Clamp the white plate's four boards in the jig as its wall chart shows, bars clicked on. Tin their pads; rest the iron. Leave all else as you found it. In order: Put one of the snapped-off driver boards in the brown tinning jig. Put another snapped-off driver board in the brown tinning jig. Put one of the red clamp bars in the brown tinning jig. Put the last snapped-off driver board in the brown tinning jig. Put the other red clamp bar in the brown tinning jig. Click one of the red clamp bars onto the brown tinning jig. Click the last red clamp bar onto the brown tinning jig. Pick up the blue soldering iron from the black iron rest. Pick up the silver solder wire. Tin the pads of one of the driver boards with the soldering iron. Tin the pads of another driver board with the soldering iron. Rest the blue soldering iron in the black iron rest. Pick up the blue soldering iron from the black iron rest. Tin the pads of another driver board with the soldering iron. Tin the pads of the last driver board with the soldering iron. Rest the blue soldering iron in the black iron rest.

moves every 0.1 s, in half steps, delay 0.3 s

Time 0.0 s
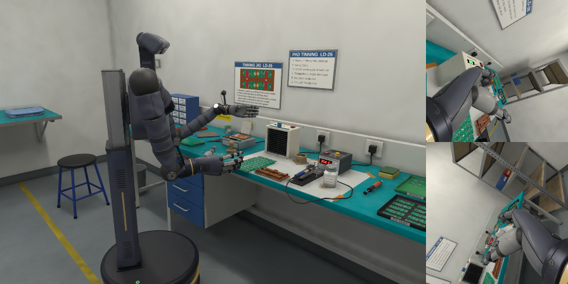C516 R511583518560485579580502440096t515488623i521606624m504606625r487607622l472604602e447518487 L549571679535486407407486467096t515512623i521394624m504394625r487393622l472396602e441618703

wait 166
R500496500 L500496500
R500486500e500486500 L500486500e500486500
R500472500e501472498 L500472500e500470500
R498458499e500460500 L499458502e500458500
R498450499e496450503 L498450499e502456501
R499446502e495446504 L500446500e503454504
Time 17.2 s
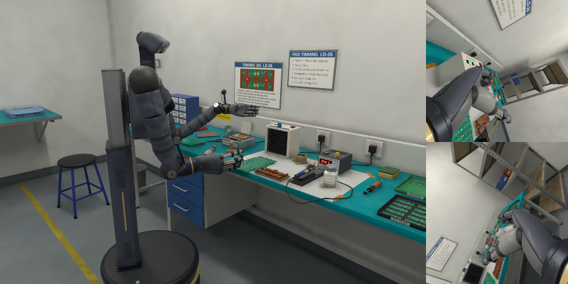C516 R511581518560485579580502440096t515488623i521606624m504606625r487607622l472604602e446517487 L549569679535486407407486467096t515512623i521394624m504394625r487393622l472396602e441617704

R501452503e497452501 L500452500e501456503
R500458500e500458500 L499458502e500458500
R500460500e501462498 L500462500e498460499
R500458500e500458500 L500458500e500458500
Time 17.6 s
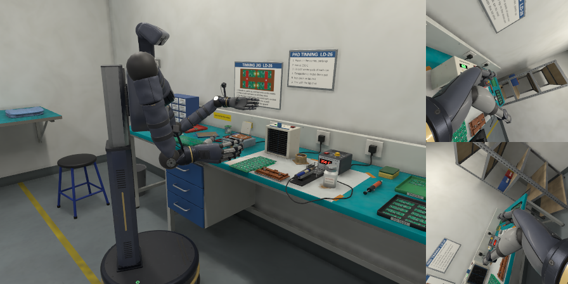C516 R511571518560485579580502440096t515488623i521606624m504606625r487607622l472604602e446507487 L549558679535486407407486467096t515512623i521394624m504394625r487393622l472396602e442607704

R500458500e500458500 L500456500e500458500
R500458500e500460500 L500458500e500458500
R500460500e501460498 L500460500e498458499
R500462500e504462497 L500462500e496458498
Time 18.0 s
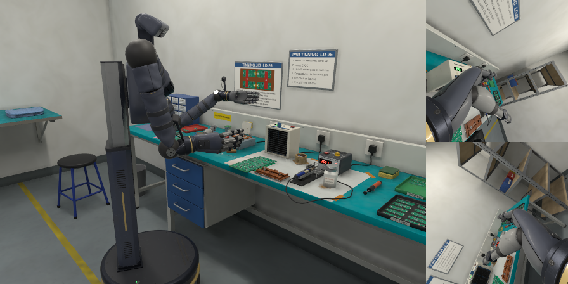C516 R511562518560485579580502440096t515488623i521606624m504606625r487607622l472604602e446498487 L549549679535486407407486467096t515512623i521394624m504394625r487393622l472396602e442598704

R500470500e509470496 L500470500e496462495
R500484500 L500486500e496478495
hold
L500500500
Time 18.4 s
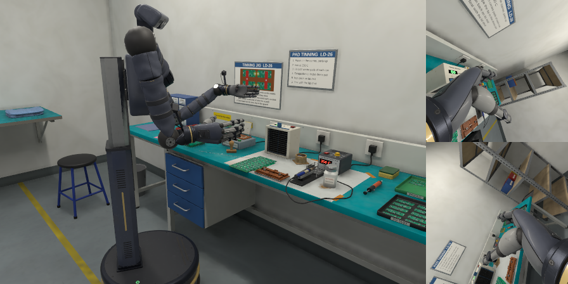C516 R511553518560485579580502440096t515488623i521606624m504606625r487607622l472604602e446489487 L549541679535486407407486467096t515512623i521394624m504394625r487393622l472396602e442589704

hold
hold
hold
Lm500503500
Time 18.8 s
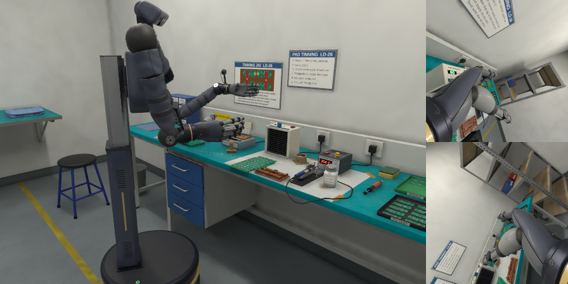C516 R512552518560485579580502440096t515488623i521606624m504606625r487607622l472604602e447487487 L549540679535486407407486467096t515512623i521394624m504394625r487393622l472396602e441586703

Li498500500m500520498r500513502l500503502
Li496500500m500547483r501546492l502524507
Li495500500m502554459r502560468l506556494
Lm503537455r502547450l507559464
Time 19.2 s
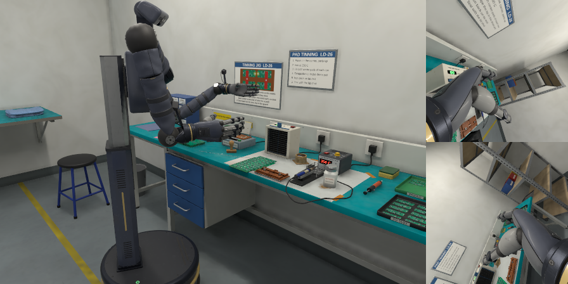C516 R511552518560485579580502440096t515488623i521606624m504606625r487607622l472604602e447487487 L549540679535486407407486467096t515512623i521394624m504396625r487394622l472396602e441586703

Li498500500m502513469r502519457l504535454
Ll501507469
Ll500499487
Lr500499497
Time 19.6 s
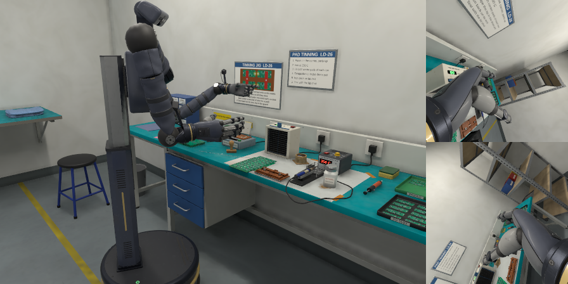C516 R511552518560485579580502440096t515488623i521606624m504606625r487607622l472604602e447487487 L549540679535486407407486467071t515512623i516396624m506455581r490459581l479460582e441586703

L491504509501496503500t500492501i500508501
L475510523504492509500t500488502i500511502r500500499
L455520542508484515500t500487500i500513500
L434530560509476521500t500489497i500513492
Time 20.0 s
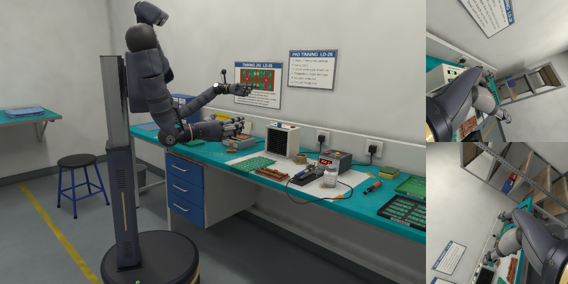C516 R511552518560485579580502440096t515488623i521606624m504606625r487607622l472604602e447487487 L549540679535486407407486467071t515512623i515395624m506456574r490460567l478461560e441586703

L419538573511472526500t500490490i500512487
L414540579514470530500t501488483i501511484
L413542581515468532500t501491486i501510490e407494526
L413542581515468532500t500488492i501510496e413492520
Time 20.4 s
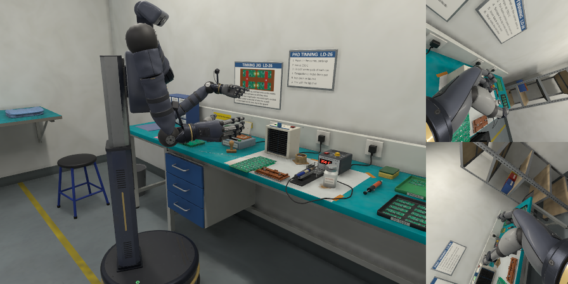C516 R512552518560485579580502440096t515488623i521606624m504606625r487607622l472604602e447487487 L538546690549496413415477453044t515495623i515415621m506456574r490460566l478461560e430588708

L413542581515468532500t501489497i501506499e415488516
L413542581515468532500t501494499i501505500
L413542581515468532500t500499500
L414544582515468532500i500502500
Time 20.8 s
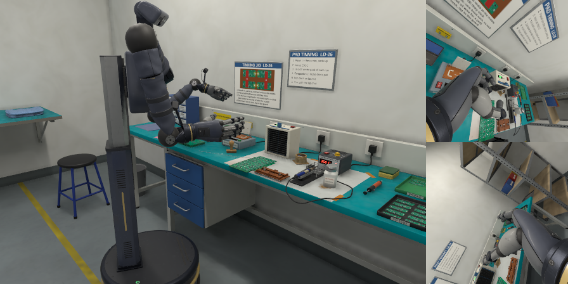C516 R511552518560485579580502440096t515488623i521606624m504606625r487607622l472604602e447487487 L520555707566518428435466432023t516480607i517428608m506456574r490460566l478461560e410587714

L415544580515468532500t500499500
L415544580515468532500t500499499i500503499r500500499l500500499
L417544581515468532500t501495498i501506498m500500497r500500497l501499498
L417546581515468532500t500498499i500501499m500501500r500500499l501500500
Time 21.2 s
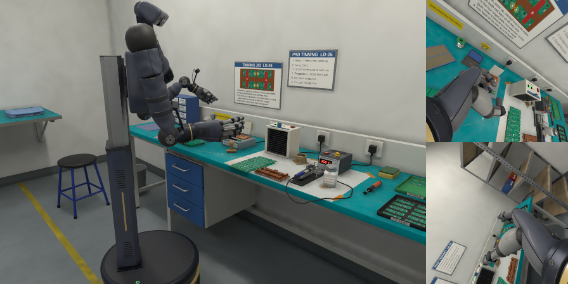C516 R511552518560485579580502440096t515488623i521606624m504606625r487607622l472604602e447487487 L502565725575542448462462416018t517477607i517432608m506456574r490460566l478461560e393583716

L416546582515466532500t500499501i499498501m500500501r500500501
L416546582514466534500t500501501l500500501
L417546581514466534500i500498501e468480501
L417546581515466532500i500499500e470480502
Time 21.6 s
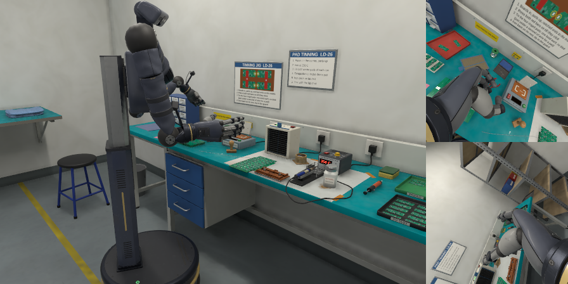C516 R511552518560485579580502440096t515488623i521606624m504606625r487607622l472604602e447487487 L484575743572563471492466406012t517473605i518435607m506457573r490460565l479461559e382579715

L417548581515468532500e476482503
L419548582515468532500e484484505
L419548582514466534500e489486508
L419548582514466534500e494486512
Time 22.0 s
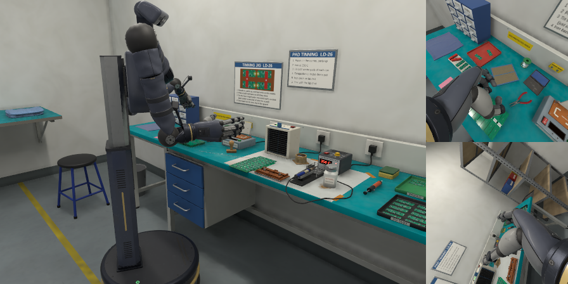C516 R511552518560485579580502440096t515488623i521606624m504606625r487607622l472604602e447487487 L466585761559580495522478405015t517474606i517432608m506456574r490460566l479461560e374575715

L422548581515466532500e499488515
L419550582515466532500e504490518
L422548579515468532500e509490521
L431544572514470530500e516492522
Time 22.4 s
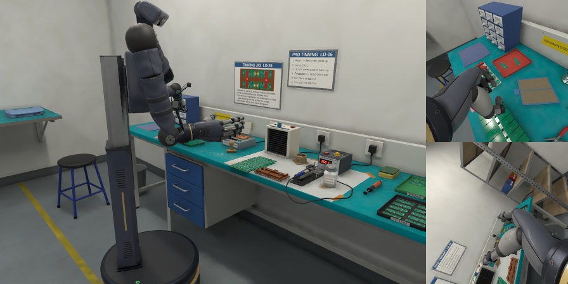C516 R511552518560485579580502440096t515488623i521606624m504606625r487607622l472604602e447487487 L448595780538591516547496412015t517474606i517432608m506456574r490460566l479461560e371572716

L443536558510476523500
L459528539507482517500
L476516524503490511500
L491506509502496505500
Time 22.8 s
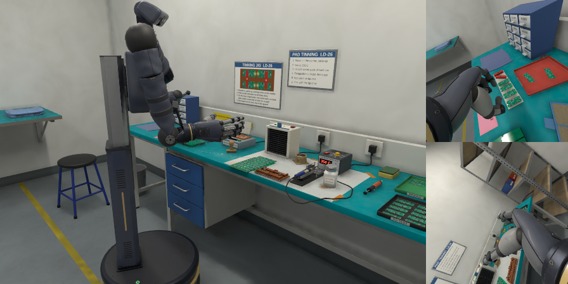C516 R511552518560485579580502440096t515488623i521606624m504606625r487607622l472604602e447487487 L432604796512594531565516425015t517474606i517432608m506456574r490460566l479461560e373570720

hold
hold
L500502500
hold
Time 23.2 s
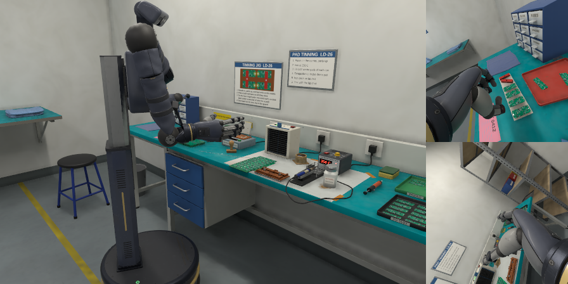C516 R511552518560485579580502440096t515488623i521606624m504606625r487607622l472604602e447487487 L427607801504594534568522430015t517474606i517432608m506456574r490460566l479461560e375570722

hold
hold
hold
hold
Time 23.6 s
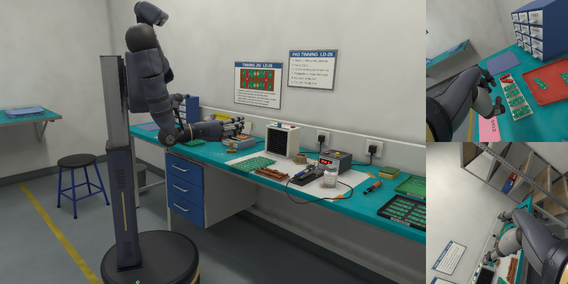C516 R511552518560485579580502440096t515488623i521606624m504606625r487607622l472604602e447487487 L427607801504594534568522430015t517474606i517432608m506456574r490460566l479461560e375570722

hold
hold
hold
hold
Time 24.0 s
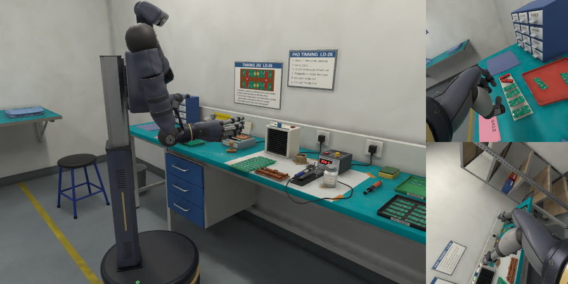C516 R511552518560485579580502440096t515488623i521606624m504606625r487607622l472604602e447487487 L427607801504594534568522430015t517474606i517432608m506456574r490460566l479461560e375570722

hold
hold
hold
hold
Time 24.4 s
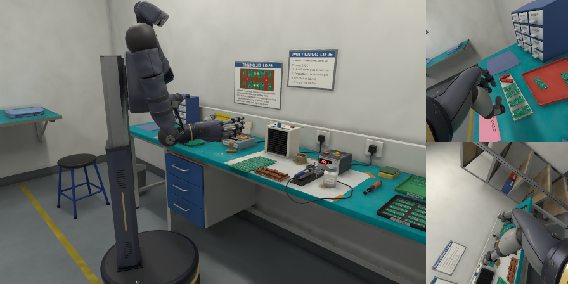C516 R511552518560485579580502440096t515488623i521606624m504606625r487607622l472604602e447487487 L427607801504594534568522430015t517474606i517432608m506456574r490460566l479461560e375570722

hold
hold
hold
hold
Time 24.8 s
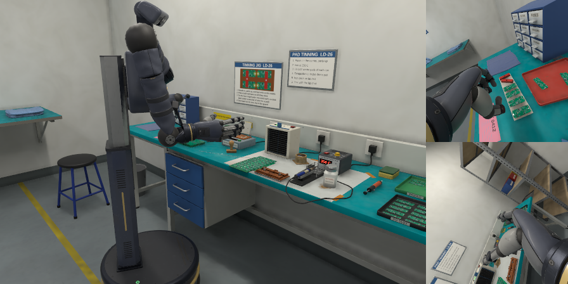C516 R511552518560485579580502440096t515488623i521606624m504606625r487607622l472604602e447487487 L427607801504594534568522430015t517474606i517432608m506456574r490460566l479461560e375570722

hold
hold
hold
hold
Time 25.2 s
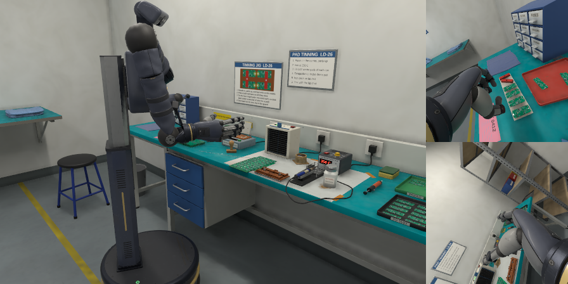C516 R511552518560485579580502440096t515488623i521606624m504606625r487607622l472604602e447487487 L427607801504594534568522430015t517474606i517432608m506456574r490460566l479461560e375570722

hold
hold
hold
hold
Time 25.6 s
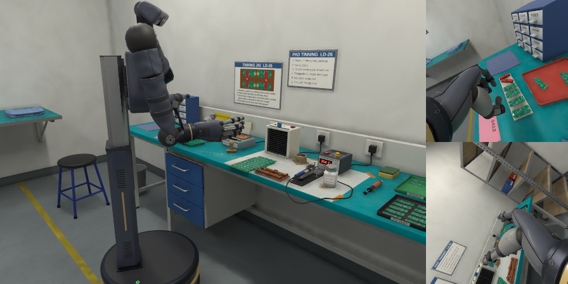C516 R511552518560485579580502440096t515488623i521606624m504606625r487607622l472604602e447487487 L427607801504594534568522430015t517474606i517432608m506456574r490460566l479461560e375570722

hold
hold
hold
hold
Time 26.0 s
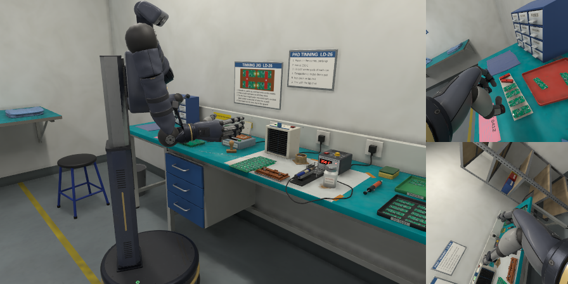C516 R511552518560485579580502440096t515488623i521606624m504606625r487607622l472604602e447487487 L427607801504594534568522430015t517474606i517432608m506456574r490460566l479461560e375570722

hold
hold
hold
hold
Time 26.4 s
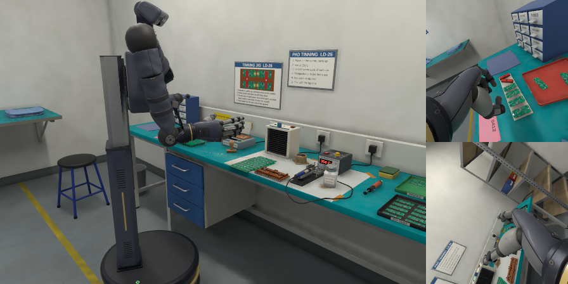C516 R511552518560485579580502440096t515488623i521606624m504606625r487607622l472604602e447487487 L427607801504594534568522430015t517474606i517432608m506456574r490460566l479461560e375570722

hold
hold
hold
hold
